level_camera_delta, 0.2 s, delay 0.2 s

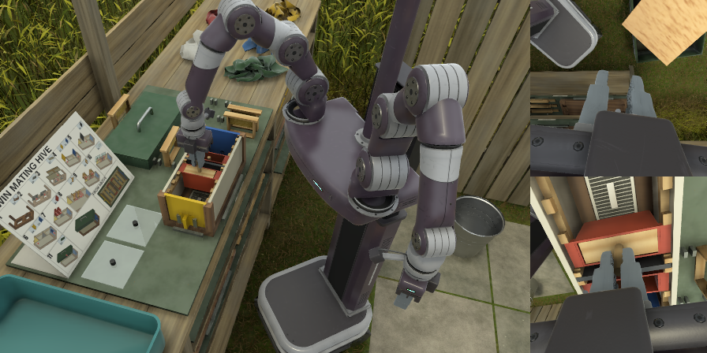R -180 952 949, 1 100 1, -96 1 27, 11. L 336 881 465, 1 100 0, -44 0 -90, 24. Base. Camera 1151, 2 73 68, 100 -3 0

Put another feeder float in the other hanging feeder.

R503509502498500502489 L500500500 B500500500
